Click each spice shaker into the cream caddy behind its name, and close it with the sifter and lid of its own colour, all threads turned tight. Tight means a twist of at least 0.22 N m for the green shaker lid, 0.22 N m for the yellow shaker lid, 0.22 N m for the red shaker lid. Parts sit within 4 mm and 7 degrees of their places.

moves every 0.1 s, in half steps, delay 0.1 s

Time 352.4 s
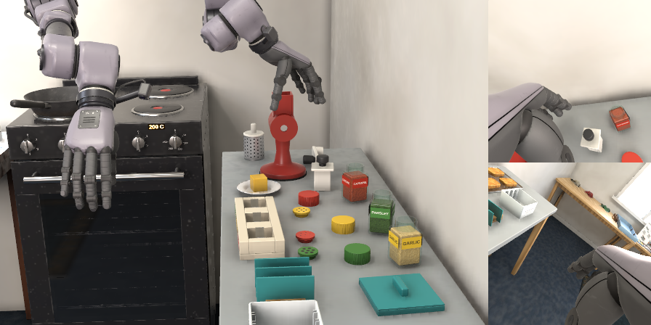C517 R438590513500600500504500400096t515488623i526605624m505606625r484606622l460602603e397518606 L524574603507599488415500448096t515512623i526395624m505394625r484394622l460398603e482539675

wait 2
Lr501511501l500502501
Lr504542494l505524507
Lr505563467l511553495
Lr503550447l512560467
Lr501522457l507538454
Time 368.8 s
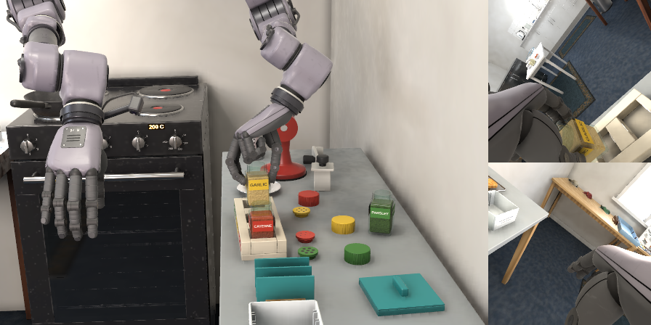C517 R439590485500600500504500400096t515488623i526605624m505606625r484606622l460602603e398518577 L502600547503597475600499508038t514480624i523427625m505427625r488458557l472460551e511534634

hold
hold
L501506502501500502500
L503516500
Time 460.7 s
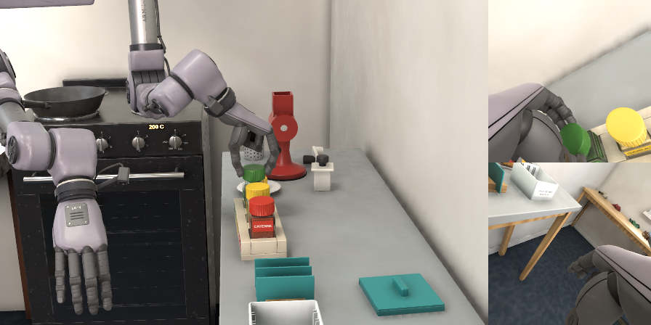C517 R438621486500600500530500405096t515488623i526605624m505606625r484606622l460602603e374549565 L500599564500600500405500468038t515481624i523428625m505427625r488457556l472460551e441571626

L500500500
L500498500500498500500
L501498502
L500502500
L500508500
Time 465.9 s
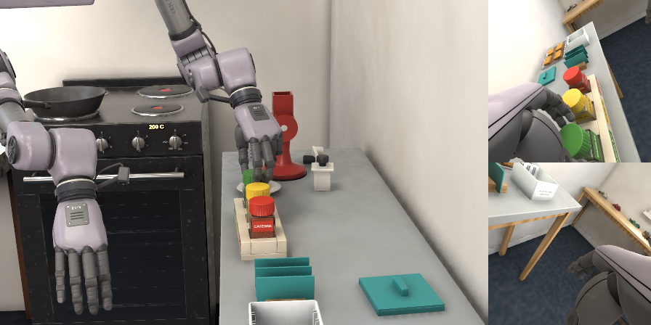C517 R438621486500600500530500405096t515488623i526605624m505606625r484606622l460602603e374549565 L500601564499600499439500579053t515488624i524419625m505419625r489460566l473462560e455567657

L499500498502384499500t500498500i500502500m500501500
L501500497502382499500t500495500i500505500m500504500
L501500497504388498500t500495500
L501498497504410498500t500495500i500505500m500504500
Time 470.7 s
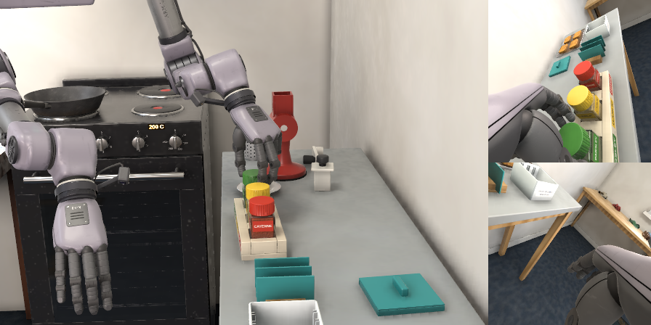C517 R438621486500600500530500405096t515488623i526605624m505606625r484606622l460602603e374549565 L500602564499600499424500565054t515488624i524419625m505418625r489460566l473462559e449569653

L501498497504384498500t500495500i500505500m500505500
L501498497504388498500
L501498497504408498500t500495500i500505500m500505500
L502500499502432499500t500496500i500505500m500505500
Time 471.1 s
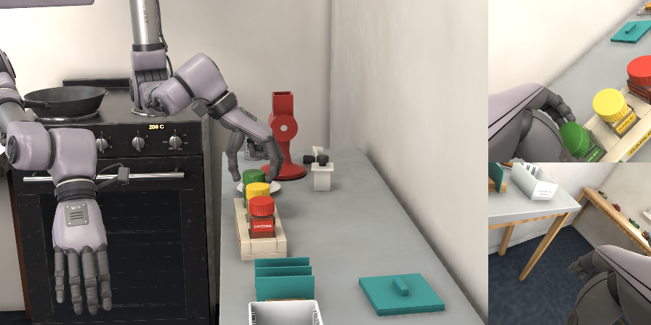C517 R438621486500600500530500405096t515488623i526605624m505606625r484606622l460602603e374549565 L500602564499600499400499491046t515484625i523423625m505423625r489460566l473462559e440571632

L500500500502462499500t500496500i500505500m500505500
Lt500496500i500505500m500501500
L498500501502498499500t500501500i500502500m500499500
Lt500496499m500503499
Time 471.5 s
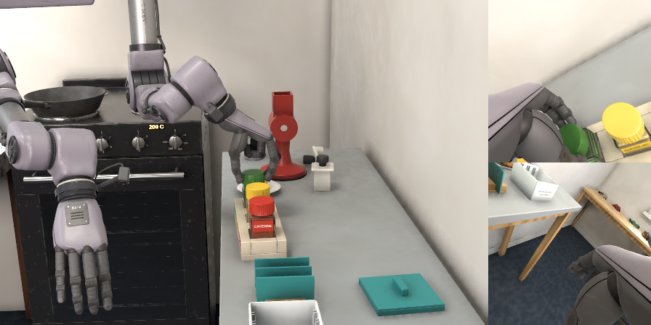C517 R438621486500600500530500405096t515488623i526605624m505606625r484606622l460602603e374549565 L500602564500600500405500468040t515482625i523428625m505425626r489460566l473462559e440571627

Lt501491498i500503499m500506498r500500497l500500498
L500502500500502500500t501492499m500505499
L498506501500514500500t501487498i500506499m500507499r500500497l500500497
L499510503500528500500t501479495i499510498m500511497r500500497
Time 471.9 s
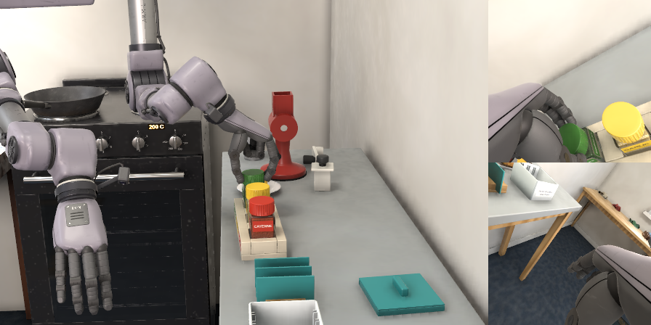C517 R438621486500600500530500405096t515488623i526605624m505606625r484606622l460602603e374549565 L500602564500600500404500471038t515480624i523428625m505426625r489460563l473462557e440571628

L497510503500546500500t502472492i499514497m500514495l500500498
L497512503501562502500t502469490i499516496m500516494r500500497l500500498
L495512504501582502500t503466489i499517496m500518494r500499497l500500498
L496510506501596502500t503465488i499518495m500519494l500499498
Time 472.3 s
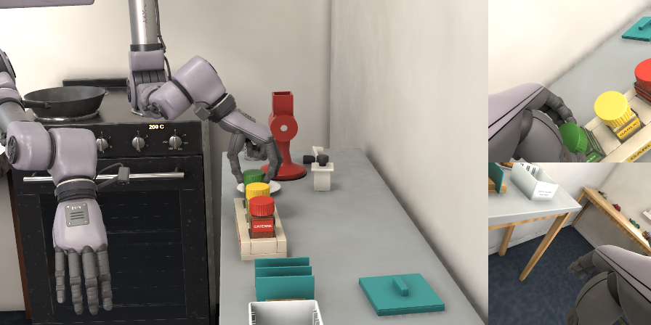C517 R438621486500600500530500405096t515488623i526605624m505606625r484606622l460602603e374549565 L500603564500600500401500513036t516479624i523429625m505427625r488459559l473462554e440571639

L496510506500602500500r500499497l500499498
L496510506500602500500r500499498l500499498
L496510506498606501500
L499510507499604503500
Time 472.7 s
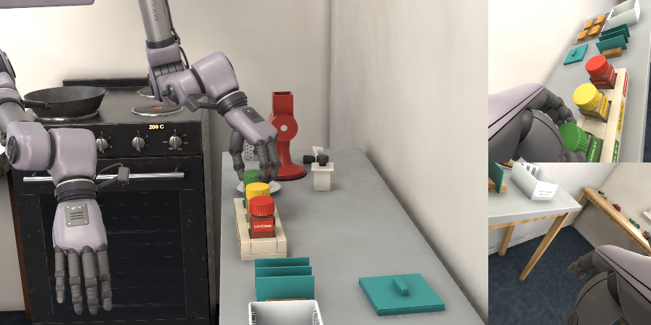C517 R438621486500600500530500405096t515488623i526605624m505606625r484606622l460602603e374549565 L499603564500600500435500576035t516479624i523429625m505427625r488458556l473461552e455567658

L501510506501604502500r500499499l500499499
L501510506500602500500
L501510506500602500500
L501510506501604502500
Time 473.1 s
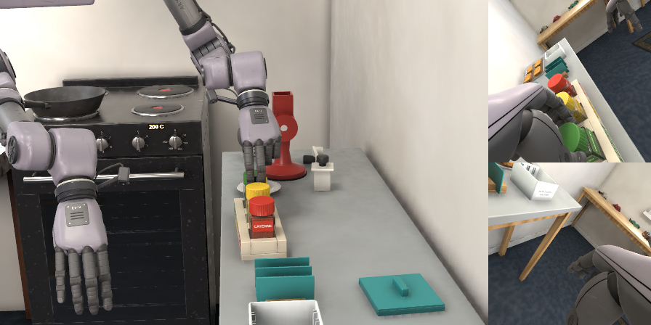C517 R438621486500600500530500405096t515488623i526605624m505606625r484606622l460602603e374549565 L499603565501600500503500600035t516479624i523429625m505427625r488457556l472460551e481554668

L502510505501604502500
L502510505499600503500
L502510504499590503500
L501508502501576502500
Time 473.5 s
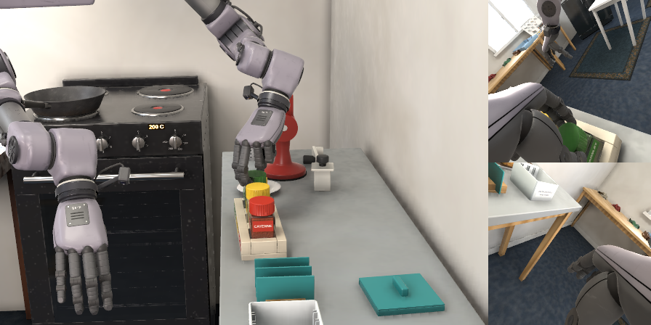C517 R438621486500600500530500405096t515488623i526605624m505606625r484606622l460602603e374549565 L500603565501600500566500575035t516479624i523429625m505427625r488457556l472460551e494547659

L501508502501558502500
L500508500501544502500
L500508500501534502500
L500508500501528502500t501465487m500518494
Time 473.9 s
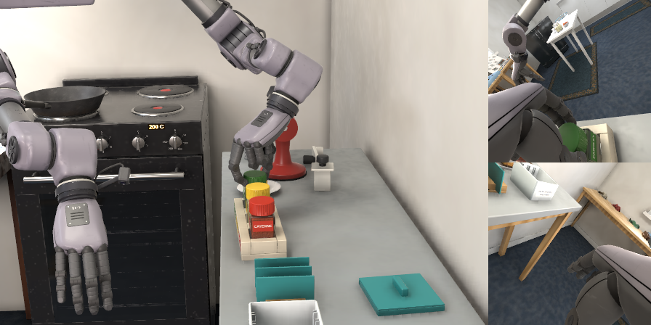C517 R438621486500600500530500405096t515488623i526605624m505606625r484606622l460602603e374549565 L500603565500600500587500549035t516479624i523429625m505427625r488457556l472460551e494550650

L500508500501528502500
L499508498500528500500
L499508498500528500500
L499508498500528500500
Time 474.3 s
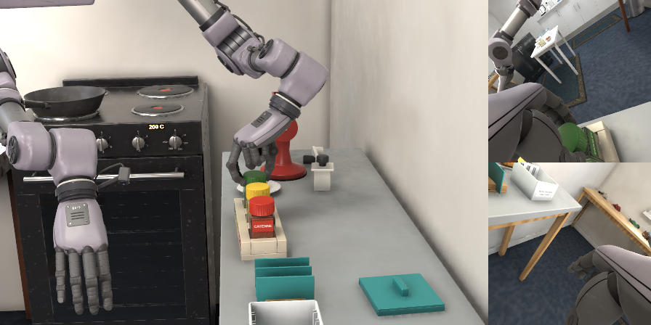C517 R438621486500600500530500405096t515488623i526605624m505606625r484606622l460602603e374549565 L500603565500600500595500531035t515478624i523429625m505427625r488457556l472460551e492552643

L499508498500528500500
L499510498500528500500
L499510498500528500500
L497508499501526502500
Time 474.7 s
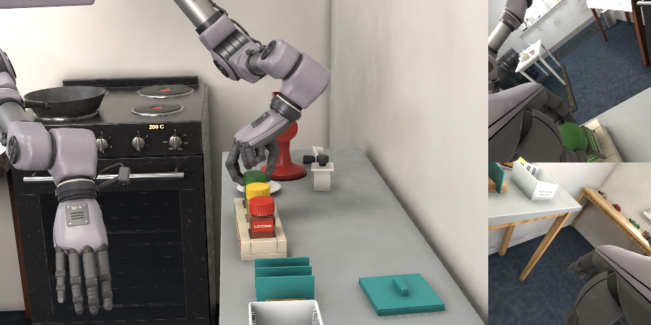C517 R438621486500600500530500405096t515488623i526605624m505606625r484606622l460602603e374549565 L500603565500600499599500513035t518478624i523429625m505427625r488457556l472460551e490554637

L497508499502518499500
hold
Lt496466488
hold
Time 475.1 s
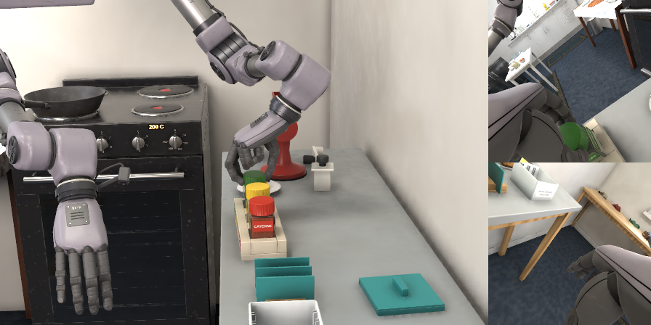C517 R438621486500600500530500405096t515488623i526605624m505606625r484606622l460602603e374549565 L500603565500600500600500506035t519478624i523429625m505427625r488457556l472460551e489555634

L498510501
L498514501500498500500
L496518502500496500500
L496520502t495466488
L497518499499500503500t500465487
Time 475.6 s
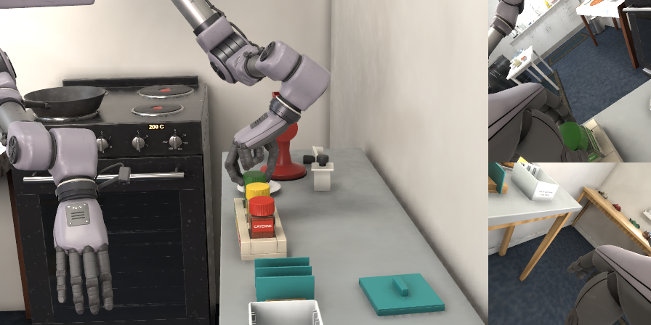C517 R438621486500600500530500405096t515488623i526605624m505606625r484606622l460602603e374549565 L500604566501600500600499508035t519478624i523428625m505427625r488457556l472460551e489555635

L497520499
L497520499500500500500
L496520500
hold
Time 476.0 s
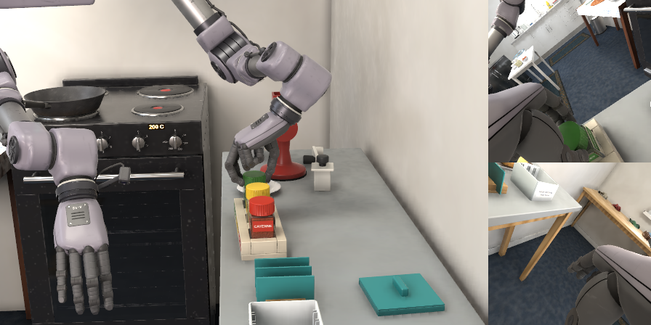C517 R438621486500600500530500405096t515488623i526605624m505606625r484606622l460602603e374549565 L500604565500600500600500509035t519478624i523429625m505428624r488457556l472460551e489554635

hold
L499502498t499482496i499509498m500509498
L499504498t500499500i500501500m500501500
Lt500501500i500499500m500499500
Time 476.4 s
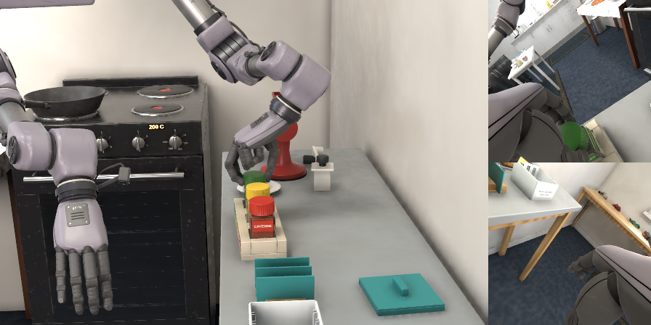C517 R438621486500600500530500405096t515488623i526605624m505606625r484606622l460602603e374549565 L500604565500600500600500509037t520479624i523428625m505427625r488457556l472460551e490554635

hold
L499504498t499500500i500499500
Lm500499500
Lt499504500i500495500m500495500
Lt497508500i501491500m500491500r500502505l500501504
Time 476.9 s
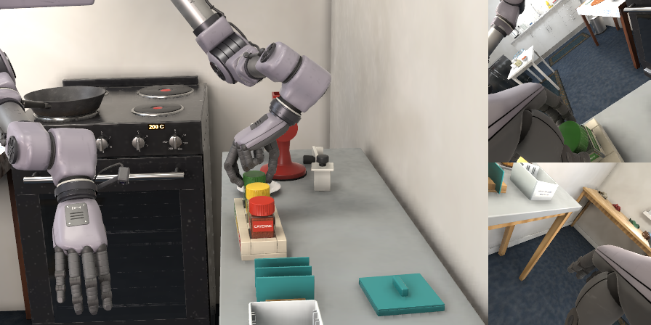C517 R438621486500600500530500405096t515488623i526605624m505606625r484606622l460602603e374549565 L500604565500600500600500508041t520481624i523426625m505425625r488457556l472460551e489555635

Lt496509500i501493500m500493500r500501505l501502505
Lt497504500i500497500m500498500r500501505l501502506
L500496500r500501505l500501504
L498478501t499499500r500501505l500500503
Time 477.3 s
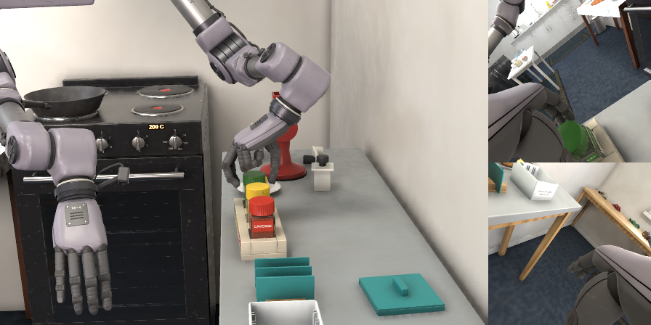C517 R438621486500600500530500405096t515488623i526605624m505606625r484606622l460602603e374549565 L500604565500600500600500508056t516489624i524418625m505418625r488458561l473462557e489555635

L494458505t499501500i500498500m500498500r500501504l500500502
L483438510t499502500i500497500m500497500
L469428518
L460426523t500504500i500496500m500495500
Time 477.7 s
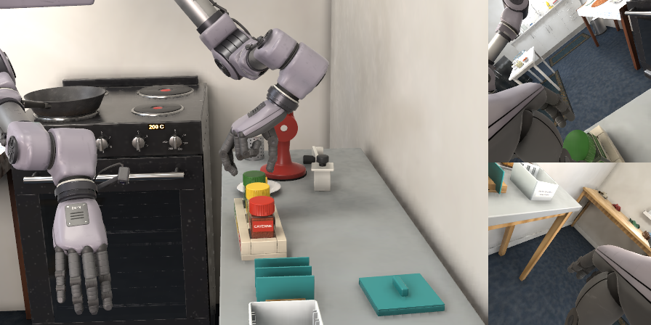C517 R438621486500600500530500405096t515488623i526605624m505606625r484606622l460602603e374549565 L498594566500600500600500508058t515490624i524417625m505417625r489460566l473463559e494550641

L460436523t500502500i500499500m500498500
L468450517t500504500i500496500m500496500
L477466512t500504500
L490484507i500497500
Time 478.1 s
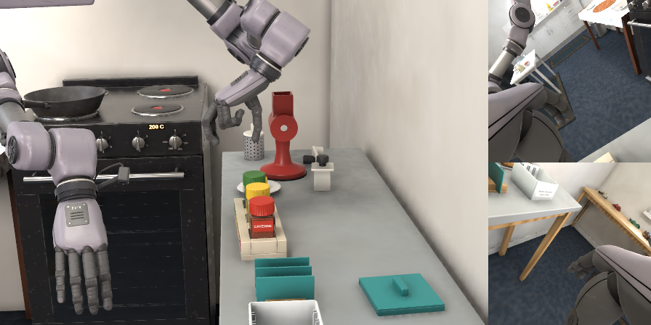C517 R438621486500600500530500405096t515488623i526605624m505606625r484606622l460602603e374549565 L490582571501600500600499508065t515493624i524413625m505413625r489460566l473463559e500544648

L497496503
hold
hold
hold
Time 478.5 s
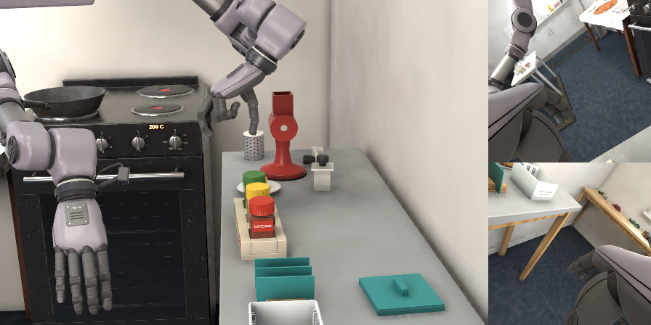C517 R438621486500600500530500405096t515488623i526605624m505606625r484606622l460602603e374549565 L489580571500600500600500508069t515496624i524411625m505411625r489460566l473463559e501543648

hold
hold
hold
hold
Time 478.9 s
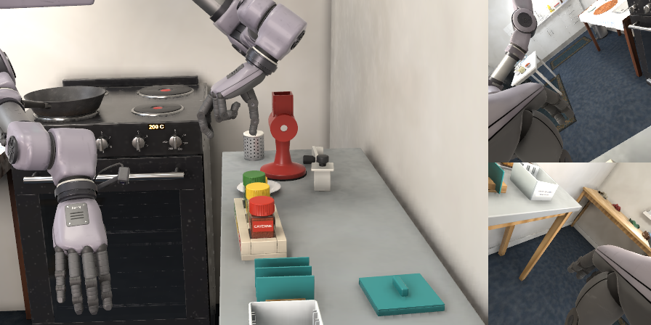C517 R438621486500600500530500405096t515488623i526605624m505606625r484606622l460602603e374549565 L489580571500600500600500508069t515496624i524411625m505411625r489460566l473463559e501543648

hold
hold
hold
hold
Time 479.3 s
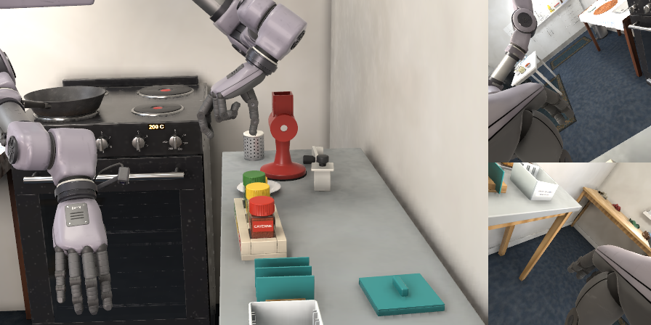C517 R438621486500600500530500405096t515488623i526605624m505606625r484606622l460602603e374549565 L489580571500600500600500508069t515496624i524411625m505411625r489460566l473463559e501543648

done
